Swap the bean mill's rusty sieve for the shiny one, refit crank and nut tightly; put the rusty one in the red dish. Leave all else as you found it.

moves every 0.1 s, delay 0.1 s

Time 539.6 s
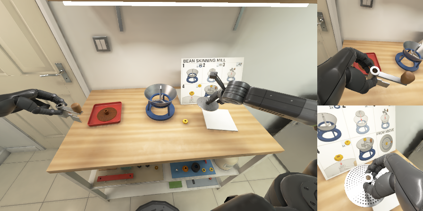C542 R566602376467589532568499574017t515532623i524565625m506563625r490542556l478542551e626558293 L417574325568571518526500403017t516469624i524436625m506437625r489457556l478458551e367555218 E480541

R450467511500485500500e480499533
R449468511500485500500e477496534
R448469511500485500500
R448471511500484500500
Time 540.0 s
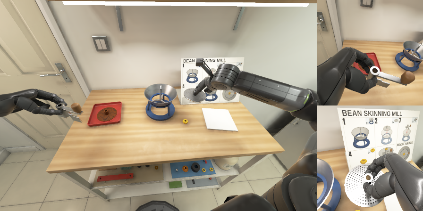C542 R547590380461589524552499586017t515532623i524565625m506563625r490542556l478542551e617558306 L417574325568571518526500403017t516469624i524436625m506437625r489457556l478458551e367555218 E480541

R447472512500483500500 Li497515495m500507497
R447475512500483499500
R446480513500483500500
R446486513500482500500
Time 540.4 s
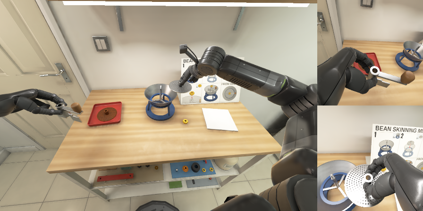C542 R526580384458590514531499595017t515532623i524565625m506563625r490542556l478542551e605556318 L417574325568571518526500403017t516469624i523436625m506437624r489457556l478458551e367555218 E480541

R452495513501484500500e468497523
R461502511501487500500
R474508508501492500500
R485509505500496500500
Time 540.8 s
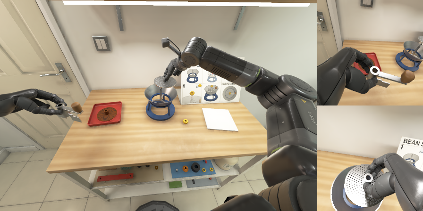C542 R508579389456590506511499599017t515532623i524565625m506563625r490542556l478542551e595556325 L417574325568571518526500403017t516469624i523436625m506437624r489457556l478458551e367555218 E480541

R495508502
R500506500
hold
hold
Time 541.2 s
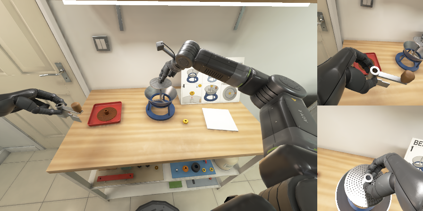C542 R506583390456590505509500600017t515532623i524565625m506563625r490542556l478542551e593557326 L417574325568571518526500403017t516469624i523436625m506437624r489457556l478458551e367555218 E480541

hold
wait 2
Ri498489497m500491497r500501500 Lt502479492i498514495
R502498498
hold
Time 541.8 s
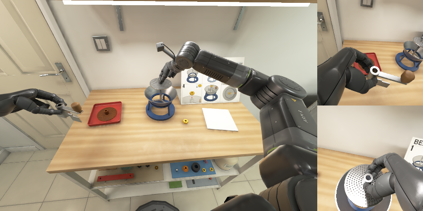C542 R506583390456590505510499600017t515532623i523565625m506563625r490543556l478542551e593557326 L417574325568571518526500403017t515469623i523436625m506437624r489457556l478458551e367555218 E480541

hold
hold
hold
R501501499500500499500
R501503499
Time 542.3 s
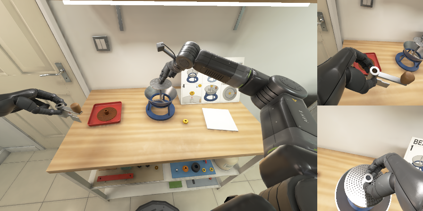C542 R506583389457590505510499600017t515532624i523565625m506563625r490543556l478542551e594557326 L417574325568571518526500403017t515469623i523436625m506437624r489457556l478458551e367555218 E480541

R501504499
R501504499
R501504499
R501505499
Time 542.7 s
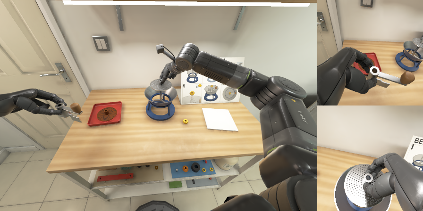C542 R506585389457590505510499600017t515532624i523565625m506563625r490543556l478542551e594558326 L417574325568571518526500403017t515469623i523436625m506437624r489457556l478458551e367555218 E480541

R501505499
R501505499
R500504499
R500504499
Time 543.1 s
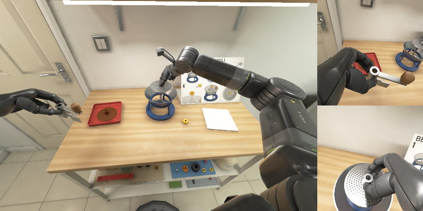C542 R506587390457590505510499600017t515532624i523565625m506563625r490543556l478542551e594559326 L417574325568571518526500403017t515469623i523436625m506437624r489457556l478458551e367555218 E480541

R500504499
R501504499
R501504499
R501505499
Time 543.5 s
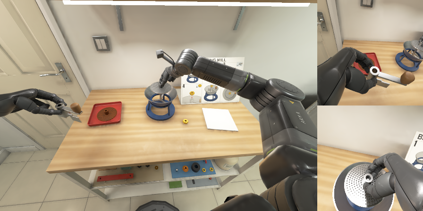C542 R506589390457590505510499600017t515532624i523565625m506563625r490543556l478542551e594560326 L417574325568571518526500403017t515469623i523436625m506437624r489457556l478458551e367555218 E480541

R501505499
R501504499
hold
hold
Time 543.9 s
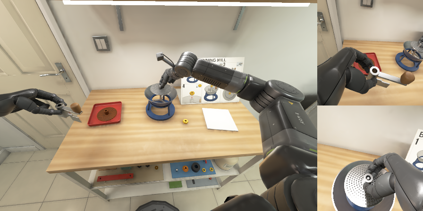C542 R506592390457590505510499600017t515532624i523565625m506563625r490543556l478542551e594561325 L417574325568571518526500403017t515469623i523436625m506437624r489457556l478458551e367555218 E480541

hold
R501501499
R501505499
R501511499
R501517499
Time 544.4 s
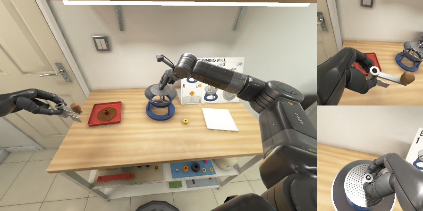C542 R506594390457590505510499600017t515532624i523565625m506563625r490543556l478542551e594562325 L417574325568571518526500403017t515469623i523436625m506437624r489457556l478458551e367555218 E480541

R501523499e500507499
R500526499e502507498
R501525499
R501523499
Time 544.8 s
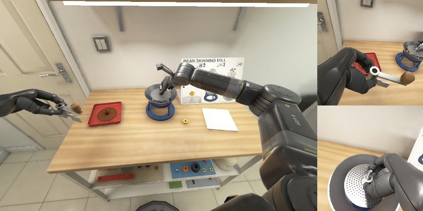C542 R506604390457590504510500600017t515532624i523565625m506563625r490543556l478542551e595565325 L417574325568571518526500403017t515469623i523436625m506437624r489457556l478458551e367555218 E480541

R501517499
R500512499
R500506499
R500503499
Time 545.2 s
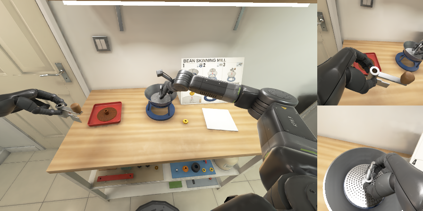C542 R506609390457590505509500600017t515532624i523565625m506563625r490543556l478542551e594567324 L417574325568571518526500403017t515469623i523436625m506437624r489457556l478458551e367555218 E480541

hold
Rt500514496i499492497m500493497
Rt500505499i500497499m500498499
Rt500499500i500501500m500501500
R501499499t500499500i500502500m500502500
Rt500499500i500502500m500502500
Rt500498500i500502500m500502500
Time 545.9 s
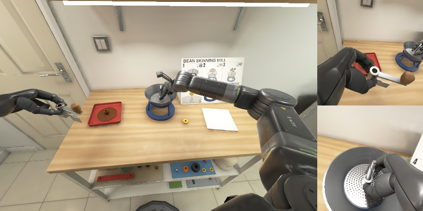C542 R506610390457590505510499600022t515529624i523567625m506565625r490543556l478542551e594568325 L417574325568571518526500403017t515469623i523436625m506437624r489457556l478458551e367555218 E480541

Rt500496500i500504500m500504500 Lt504479492i499514495
Ri500502500m500503500
Rt500497500m500503500r500500503l500499501
R501499499t500498500m500502500r500500504l501498505
R501498499t500496500i500502500m500503500r501496505l500498503
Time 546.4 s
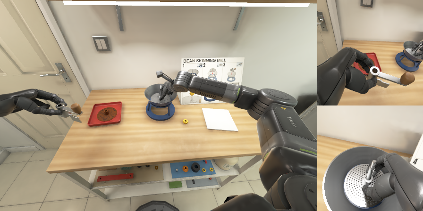C542 R506610390457590505510499600029t515525624i523569625m506569625r490543558l478541551e594568325 L417574325568571518526500403017t515469623i524436625m506437624r489457556l478458551e367555218 E480541

R502495499t500495501i501505501m500505500r500498505l501498505
R504491499r500500503l501499504 L501498499
R508483498r500501503 L505497502
R512476497t501499500i500501500r500500502 L510496505
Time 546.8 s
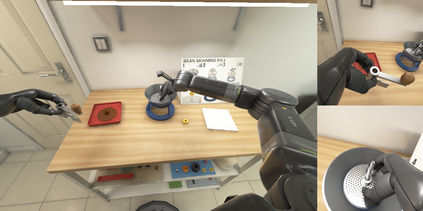C542 R507608390457590505510499600039t514520625i524574626m506574625r490541563l479539557e596567324 L417574325568571518526500403017t515469623i524436625m507437624r489457556l478458551e367555218 E480541

R515467497501498499500r500499503l500500502 L520495512
R518461497501496498500r500499501 L529494518
R520457495502492498500r500499501e515482491 L538493525
R522459493502489497500e517481489 L544492529
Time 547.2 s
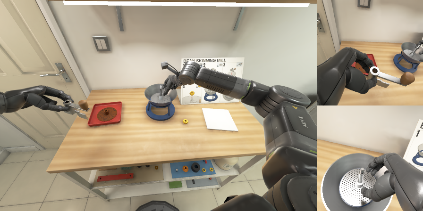C542 R513595389459591504506498600040t515520625i524574626m506574625r490540566l479539560e601561322 L425573331568571518526500403017t515469623i524436625m507437624r489457556l478458551e368554229 E480541

R522466490502485496500 L548492532e513487549
R522475488502482495500 L548492532t505479492m499507498
R519485487503481495500 L547493532500500499500
R517495487503481494500 L547494532
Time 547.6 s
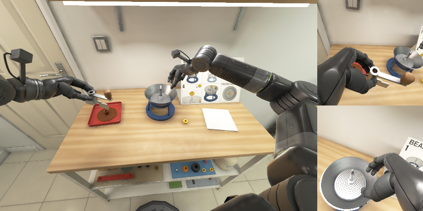C542 R521584385463593499486495599040t515520625i524574626m506575625r490540566l479539560e607557316 L442570343568571518526499403017t515469623i524436625m506437625r489457556l478458551e374550248 E480541

R514500487503480494500 L546495532
R514503487503480494500 L546494532e530491546
R514505486503480494500 L546494532e533489543
R515508485504480494500 L546494532e536492542
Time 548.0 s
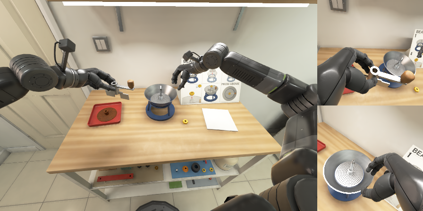C542 R527584380472596495460493591040t515520625i524574626m506575625r490540566l479539560e612557312 L460568356569570517525499403017t516469623i524436625m506437625r489457556l478458551e385546265 E480541

R515509485504480494500 L546493532e539492539
R514516484504480494500 L545497532500500500500
R513517485504480494500 L545494533
R513524484504480494500 L544499532
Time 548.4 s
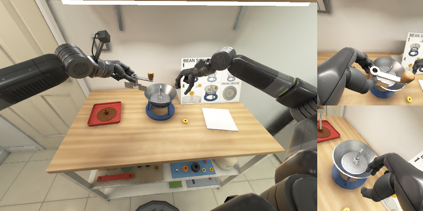C542 R533590375481598494437493577040t515520625i524574626m506575625r490540566l479539560e615558307 L478567370569571517525499403017t516469623i524436625m506437625r489457556l478458551e401545281 E480541

R512527484504481493500 L544502532500499499500e549501529
R511531484504481493500 L542505531e551501526
R510538483504481493500 L538510528
R509541484505481494500 L530514523
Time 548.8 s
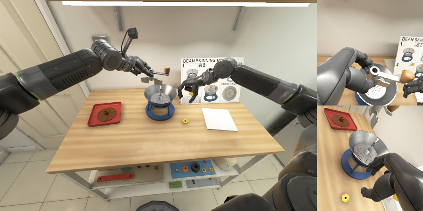C542 R538602369491600495419496558040t515520625i524574626m506575625r490540566l479539560e618560304 L495569383569570516525498403017t516469623i524436625m506437625r489457556l478458551e419546291 E480541

R507544486504483494500 L521518516
R505542489503487495500 L512518510
R503536493502492496500 L504516504
R501527495502495498500 L500513500t503479493i498515495
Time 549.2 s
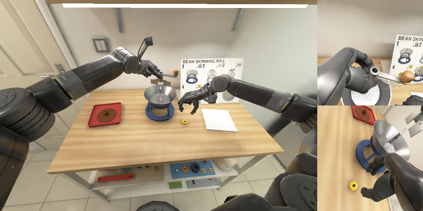C542 R541619365499600499408500540040t515520625i524574626m506575625r490540566l479539560e618564303 L503577389569570517525498403017t516469623i524436625m506437625r489457556l478458551e427551294 E480541

R500517497 L499509499
R499510498 L499505498
R499504499
R499501499
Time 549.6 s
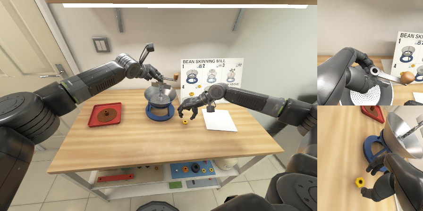C542 R542626365500600500407500537040t515520625i524574626m506575625r490540566l479539560e618565303 L503581389569570517526498403017t515469624i524436625m506437625r489457556l478458551e427553294 E480541

hold
hold
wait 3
R498498498 L498498498
hold
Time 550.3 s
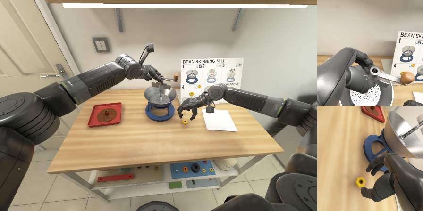C542 R542627365500600500407500537040t515520625i524574626m506575625r490540566l479539560e618565303 L503581389569570517526498403017t515469624i524436625m506437625r489457556l478458551e427553294 E480541

hold
hold
hold
L498500498499500499500
L497502498
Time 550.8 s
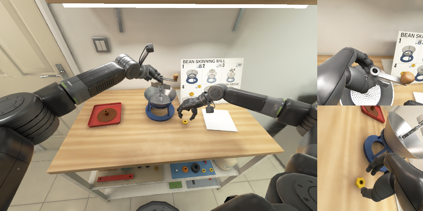C542 R541626364500600500407500537040t515520625i524574626m506575625r490540566l479539560e618565303 L503581389569570517526498403017t515469624i524436625m506437625r489457556l478458551e427553294 E480541

L497504498499500498500
L498504498
L499504498
L499504499
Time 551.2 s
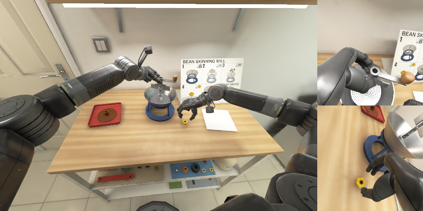C542 R541626364500600500407500537040t515520625i524574626m506575625r490540566l479539560e618565303 L502583389570569516526497403017t515469624i524436625m506437625r489457556l478458551e426555294 E480541

L499504499
L499504498
L499504498
L499504498
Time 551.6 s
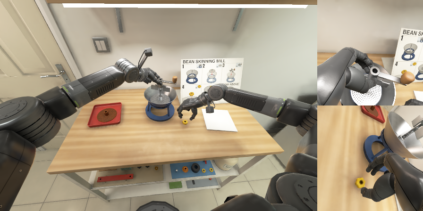C542 R541626364500600500407500537040t515520625i524574626m506575625r490540566l479539560e618565303 L502585389570569516526496403017t515469624i524436625m506437625r489457556l478458551e426556294 E480541

L499504499
L500504499
L500504498
L500504498
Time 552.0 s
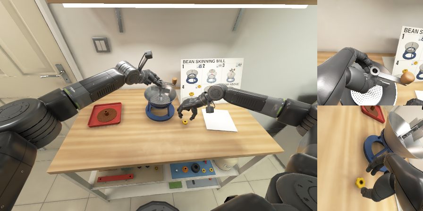C542 R541626364500600500407500537040t515520625i524574626m506575625r490540566l479539560e618565303 L502588389570569516526496403017t515469624i524436625m506437625r489457556l478458551e426557294 E480541

L499504498
L499504498
L499503498
hold
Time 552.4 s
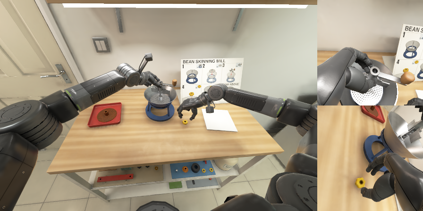C542 R541626364500600500407500537040t515520625i524574626m506575625r490540566l479539560e618565303 L502590389570569516526496403017t515469624i524436625m506437625r489457556l478458551e426558294 E480541

hold
hold
R499500499500499500500t500502500i500498500m500498500 L499500499
R499503499500498500500t500506499i500497499m500497499l500500499 L499503499t503480493i497513495m501505498
R499508498500495500500t500501500i500498500m500498500l501500500 L499509498t503481493
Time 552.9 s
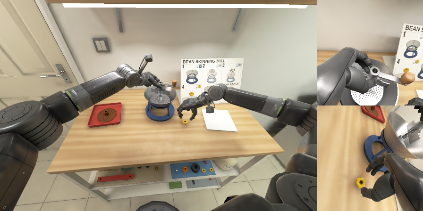C542 R541627365500600500407500536036t515522625i524573625m506573625r490540566l479539560e618565303 L502591389570569516526496403017t515469624i524436625m506437625r489457556l478458551e426559294 E480541

R500512498500493500500 L499513498t503482494m501504499
R500515498500493500500 L499516498i498512496m500504499
R499515498500493500500t500502500i500497500m500498500 L499517498500500500500t503483494i499512496
R499513498t500504499i500498499 L499514498e503505501
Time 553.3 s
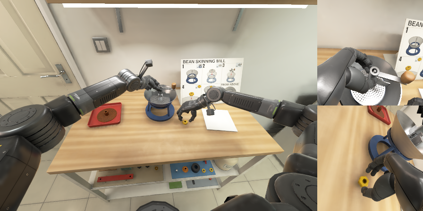C542 R541633364500600500404500527035t515522625i524571626m506572625r490540566l479539560e616568305 L502597389570569516525496403018t515469624i523436625m507437625r489457556l478458551e427562294 E480541

R499509499500497500500t500511498i499495499m500496499r500501498l500500498 L499510498
R500506499t500502500i500499500m500499500r500501500l499500500 L499505498
R499503498t500507499i500496500m500496499r500501498l500500499 L499502498
Rt500501500i500500501m500499500r500500501l500500501
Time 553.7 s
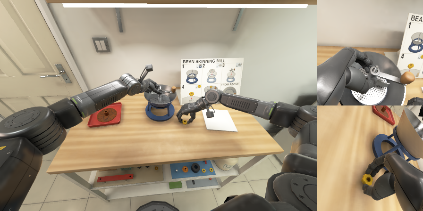C542 R541636364500600500403500525026t515528624i524568625m506569625r490541565l479539559e616569305 L502600389570569516526497403018t515469624i523436625m507437625r489457556l478458551e427563294 E480541

Rt501508498i500497499m500496499r500500498l500500499
Rt501508498i499496499m500496499r500500497l501500497
Rt501513496i499493498m500493498
Rt501515496i499492498m500492498r500500497
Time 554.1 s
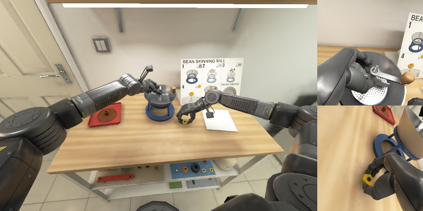C542 R541636364500600500403500525023t515529623i523567625m506568625r490541562l479539556e616569305 L502600389570569516526496403018t515469624i523436625m507437625r489457556l478458551e427563294 E480541

R500497499t501516495i499491498m500491497r500500497l500500498 L499499498t502492497i499506498m500502499
R500494499l500500498 Lt501500500i500501500m500501500
R499488499t501517495i499491498r500500497l500501498 L498497498t500501500i500499500m500499500
R499481499l500501498 L495494497t500501500i500498500m500498500
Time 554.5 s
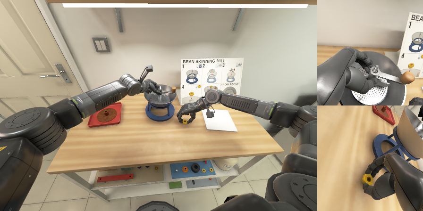C542 R541634364500600500403500525022t515530623i523567625m506567625r490540559l479539554e616568305 L502600389570569516526496403020t515471624i524434625m507436625r489457556l478458551e427563294 E480541

R499477499t501511497i499494498m500494498r500501497l500501498 L489488496t500501500i500498500m500497500
R500475498l500501498 L482482495t500502500i500498500m500497500
R499477499 L474474493t500509500i500492500m500491500r500501502l500501503
R499483499i500494499r499501499l500501499 L469468492t500511500i500490500m500490500r500502506
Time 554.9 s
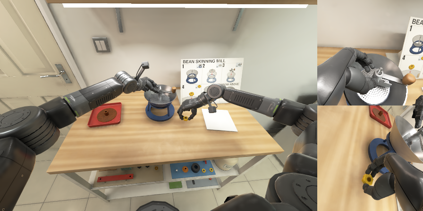C542 R541626364500600500403500525023t515529623i523567625m506567625r490541557l478541551e617566304 L496594388570569516526496403027t515474624i524431625m507431625r489457557l478458551e421561292 E480541

R499490499 L466466491i500493500r500501505l501502506e474482491
L467467491t500505500l501501503
L472472492r500500502l500500503
L481479494r500500502l500500502
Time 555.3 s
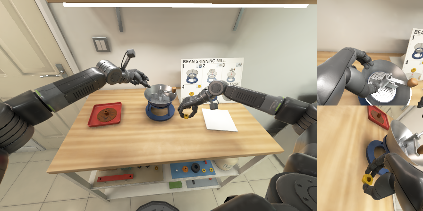C542 R541623364500600500403500525023t515529623i524567625m506567625r490542556l478541551e617566304 L484582385570569516526497403044t515482624i524424625m507424625r490459562l478460556e411554288 E480541

L489488496
Lr500500502
L498498499l501500501
hold
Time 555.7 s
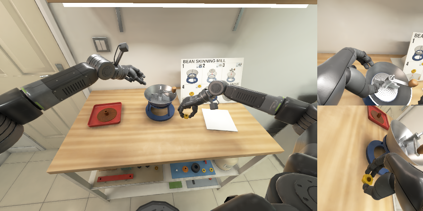C542 R541623364500600500403500525023t515529623i524567625m506567625r490542556l478541551e617566304 L482579384570569516525496403044t515483624i524424625m507424625r490459564l478460558e409553287 E480541

Lr500501501
R499497498 L498499498l500501501
R497494497 L494499497r500501501
R493488495500498500500 L488498495
R487478493500496500500 L477498492501500501500
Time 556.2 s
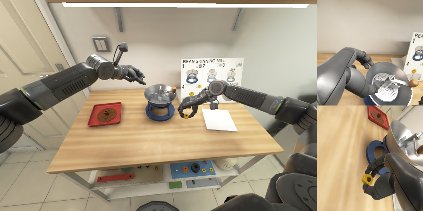C542 R541622364500600500403500525023t515529623i524567625m506567625r490542556l478541551e617565304 L480579384570569516526496403044t515483624i524424625m507424625r490460566l478461559e408554286 E480541

R481468492500493500500 L467499489
R475458492500490500500e490492514 L455499486501500501500e471501479
R471453494500488500500e484491519 L450499484501500501500e468501476
R469451500500487500500e477491525 L452499484502500501500e470501476
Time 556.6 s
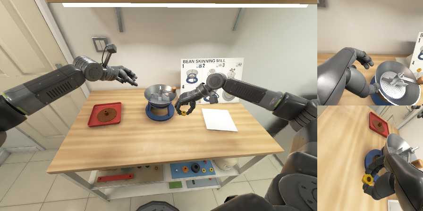C542 R533610361500600500401500515023t515529623i524567625m506567625r490542556l478541551e613563309 L467580380569570517526498403044t515483624i524424625m507424625r490460566l478461560e397554279 E480541

R468453507500486500500 L459501486501500501500
R467455515500486500500 L470499490
R467459522500486500500 L481499494
R467464530500486501500 L491499496
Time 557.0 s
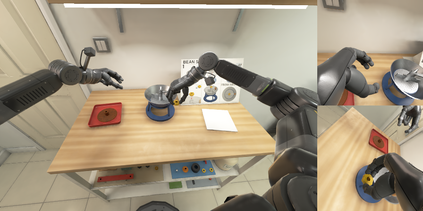C542 R522593365500600500400500496023t515529623i524567625m506567625r490542556l478541551e600560322 L453580376568571518526500403044t515483624i524424625m507424625r490460566l478461560e390556273 E480541

R468470536500487501500t502512497m500493498r500501499
R471477539500487500500t502514496i499493498m500492498
R474484540500487500500t503517495i498491497m500491497e434480524
R480494535500488500500t502517495e438482517 L499498498501500500500
